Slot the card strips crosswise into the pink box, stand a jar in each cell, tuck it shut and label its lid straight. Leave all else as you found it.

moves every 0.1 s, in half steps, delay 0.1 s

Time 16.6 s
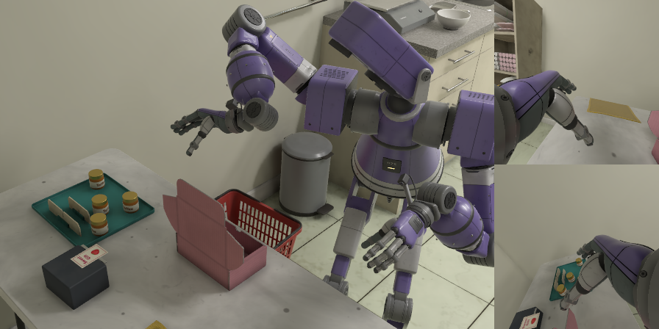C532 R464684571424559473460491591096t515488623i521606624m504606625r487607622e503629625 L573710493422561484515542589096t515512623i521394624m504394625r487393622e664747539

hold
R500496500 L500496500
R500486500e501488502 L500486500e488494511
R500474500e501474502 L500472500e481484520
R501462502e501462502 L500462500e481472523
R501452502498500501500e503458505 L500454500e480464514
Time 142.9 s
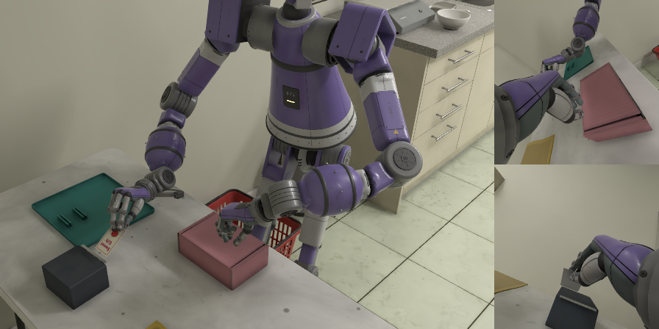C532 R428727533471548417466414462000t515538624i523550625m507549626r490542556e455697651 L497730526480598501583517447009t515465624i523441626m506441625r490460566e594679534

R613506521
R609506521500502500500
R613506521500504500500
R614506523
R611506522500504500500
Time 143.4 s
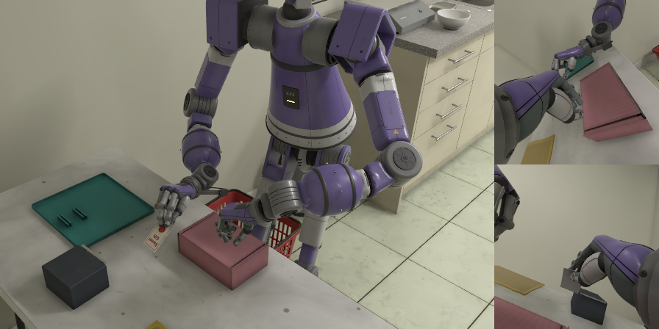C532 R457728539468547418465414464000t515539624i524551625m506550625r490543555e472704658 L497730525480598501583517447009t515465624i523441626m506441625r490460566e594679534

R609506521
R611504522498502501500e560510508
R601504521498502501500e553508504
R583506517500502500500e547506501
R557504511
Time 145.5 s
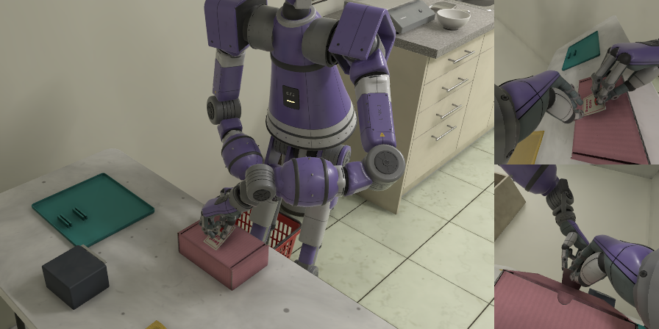C532 R494736548468541415471410467000t515539624i524551625m506550625r490543555e488708660 L487734536497600500595503468009t515465624i523441626m506441625r490460566e584682534

R504510502 L500538512
L501526506
R500500500 L501518502
L502514499
L502512499t501501500
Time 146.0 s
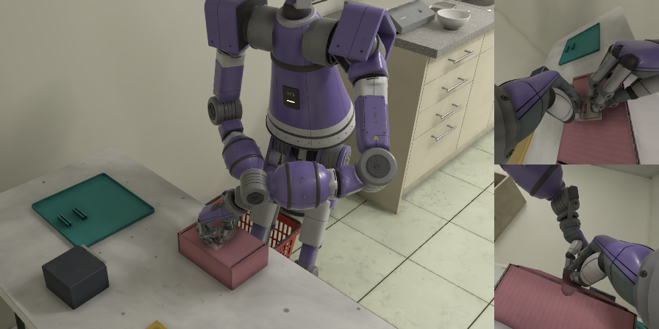C532 R494738549468541415471410467000t515538624i524551625m506550625r490543555e489708659 L486741540500600500596500472009t514465624i523442626m506441625r490460566e582685537

hold
Lt502500500
Li501498500
Rt501506498m500497499 Lm500500501
Rt500502500i500499500m500499500 Li501497500
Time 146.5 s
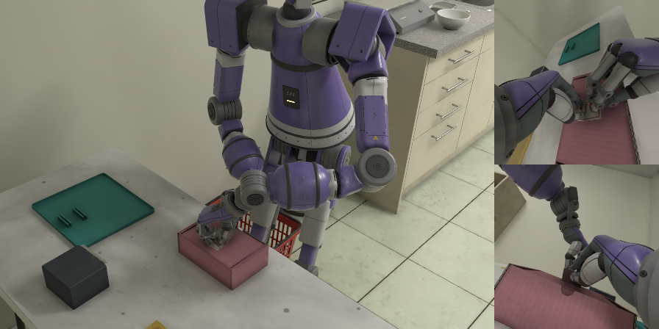C532 R494739549468542415471410467000t515538624i524551625m506550625r490543555e489708659 L486742540499600500596501472009t514465624i523443625m506441625r490460566e582685537

Rt500499500i500501500m500501500
Rt500499500i500502500
Rt500498500i500502500m500502500 Lm500499501
Rt500498500i500503500m500503500 Lt502500501
Rt500494500i500507500m500508500r500499502
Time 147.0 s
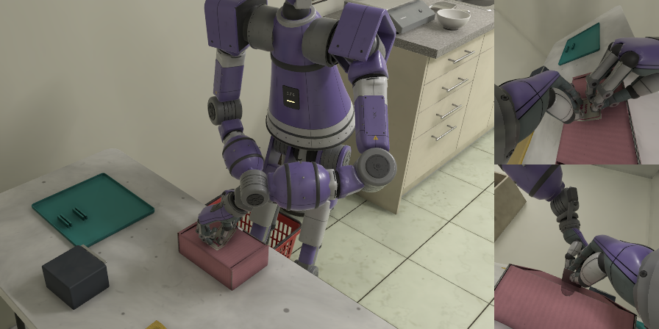C532 R494738549468542415471410467000t514537624i524552625m507551625r490543555e489708659 L486742539499600500596501472010t515465624i524440625m506442625r490460566e582685537

Rt501491500i500509500m500510500r500499505
Rt501491500r500498507 Li500501500
Rt501493500m500505500r500498507
Rt501496500r500499505 Lt502501500m500499501
Rr500499503e480498489 Lm500498501
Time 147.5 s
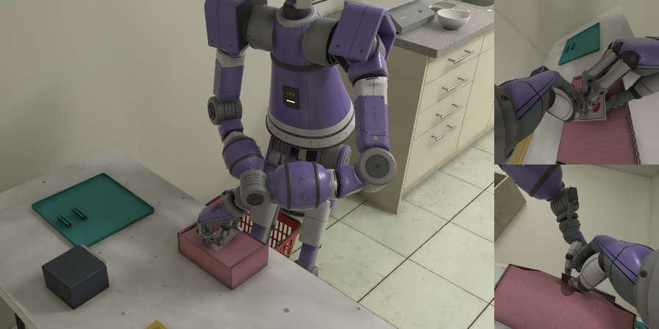C532 R494738549468542415471410467020t515526624i524561625m507562625r490541562e489708659 L486742539500600500596500472009t515465625i524440625m506441625r490460566e582685537

Rr500500502e460498479
Rt501501500e455496473 Lt502502500
Re456496472
Rt501502500e457494469
R499500498506500494500t501502500 L503508501t501501500
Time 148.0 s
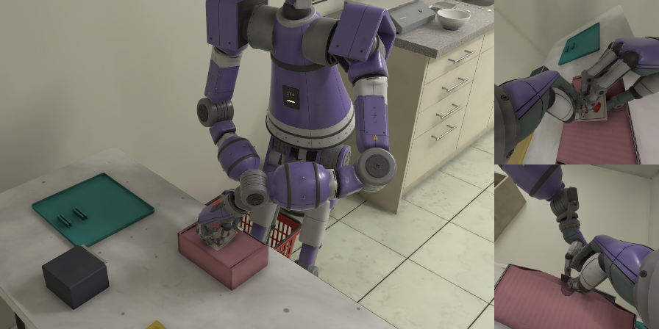C532 R494738549468541415471410467022t515525624i524562625m507562625r490540566e480707654 L486742539499600500596500472009t515465624i524441625m506441625r490460566e582685537

R498498497514500488500t500503500 L504510500i499500500
R498498497521500481500 Lt501501500
R495496496524500477500
R499496498525500474500t501501500e490494519 Lm500497502
R501496502524500477500 Li500500501
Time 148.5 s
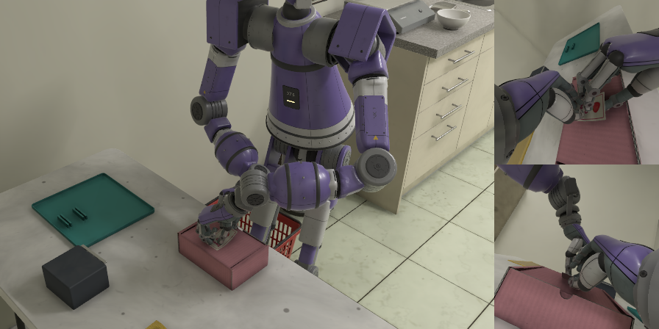C532 R494739549474556421460419456019t515528624i524562625m507563625r490540566e476706656 L486742539499600500596501472009t515466624i523441625m506441625r490460566e582686537

R507496508518500483500t501501501 Lt500498500i500501500m500500501r500500499
R514496513514500488500 Lt500493498i500503499m500503499r500500497
R516496516507500492500 Lt500489497i500503499m500504498
R521496520502500496500 L502510499t500494498i500501499m500502499r500500497
R520498523 Lt500499500i500499500m500499500r500500497
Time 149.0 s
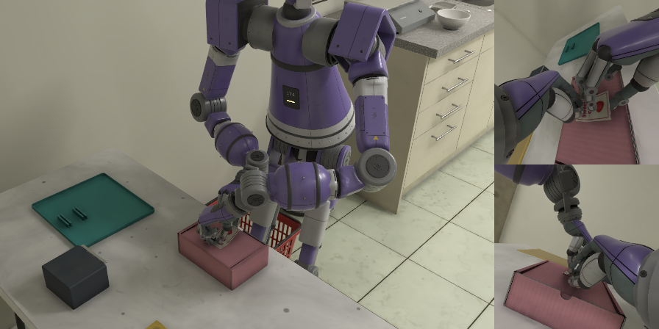C532 R496738551483570430449433445018t515529625i524562625m507563625r490540566e476705660 L486742540499600500596501472000t516460622i523445624m506445624r490460564e582686537

R516498521t499501499 Lt499508503i501494502m500495502r500500503
R509490532t499502499 Lt499509503i501493503
R504476555e483484542 Lt499511503i501492503m500495502
R489468578e452470548 Lt499511503i501492503m500496502
R470464589503502498500e436456557 Lt499510502i502492502m500496502
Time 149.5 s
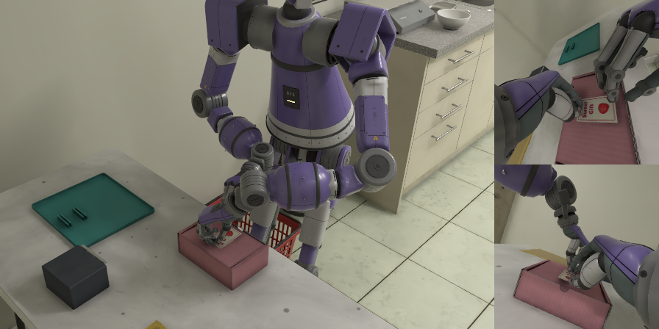C532 R500735560484570430449434445017t515531624i524562625m507563625r490540566e476704666 L486742540499600500596501472002t516461623i523444624m506442624r490460566e582686537

R451466588505504497500e436446562 Lt499510502i502492502
R444468587504504495500
R445472577504504495500
R456476560 Lm501497501
R468484541502502499500
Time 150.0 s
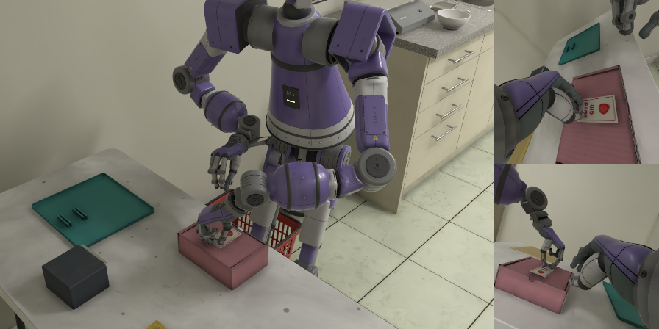C532 R490727581484573433446437444016t515531624i524562625m507563625r490540566e459689682 L486742539499600500596501472011t515466624i524441625m506441625r490460566e582685537

R482492522
R491498508
Lt498505501m500498501
hold
Lt498504501m500499501
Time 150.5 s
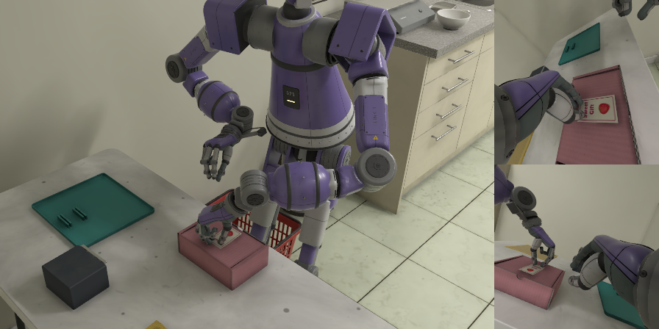C532 R484725588484574434445438444016t515531624i524562625m507563625r490540566e455683686 L486742539499600500596501472012t515467624i524441625m507440625r490460566e582685537

R500500500502500499500
hold
Lt499503501
L504504500t499505501i500494501m500497501
L505492501m500496501
L513486511i500495501
